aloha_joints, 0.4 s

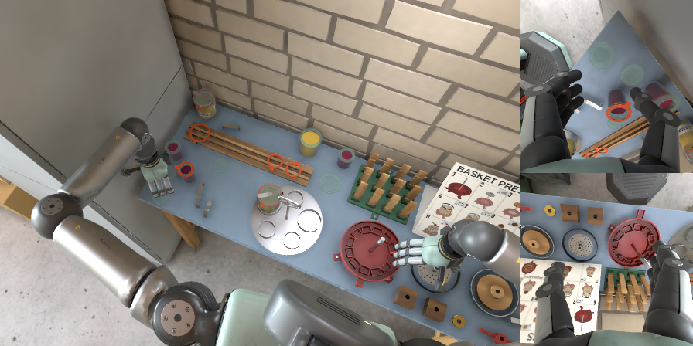R joints 142 62 -127 142 -80 22 73, 351 -290 267, -1 0 -100, 0 100 0, 126, tips 0 -75 145, 23 74 147, 0 74 147, -23 74 147. L joints 105 75 -118 93 -76 4 -43, 461 519 112, 0 -1 -100, 87 49 -1, 72, tips 0 46 145, 23 -44 147, 0 -44 147, -23 -43 147. Torso joints 781. Base. Camera 50 68 1291, 40 11 -91, 24 -97 -1
[1.828, 1.302, -2.065, 1.615, -1.323, 0.061, -0.759, 0.57, 0.000, 0.046, 0.145, 0.023, -0.044, 0.147, 0.000, -0.044, 0.147, -0.023, -0.043, 0.147, 2.484, 1.090, -2.222, 2.470, -1.390, 0.389, 1.281, 1.00, 0.000, -0.075, 0.145, 0.023, 0.074, 0.147, 0.000, 0.074, 0.147, -0.023, 0.074, 0.147, 0.781, 0.000, 0.000, 0.000]

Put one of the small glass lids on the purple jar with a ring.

[1.756, 1.371, -2.065, 1.625, -1.264, 0.021, -0.531, 0.57, 0.000, 0.046, 0.146, 0.023, -0.044, 0.147, 0.000, -0.044, 0.147, -0.023, -0.043, 0.147, 2.483, 1.090, -2.222, 2.469, -1.390, 0.389, 1.280, 1.00, 0.000, -0.075, 0.145, 0.023, 0.074, 0.147, 0.000, 0.074, 0.147, -0.023, 0.074, 0.147, 0.781, 0.000, 0.000, 0.000]
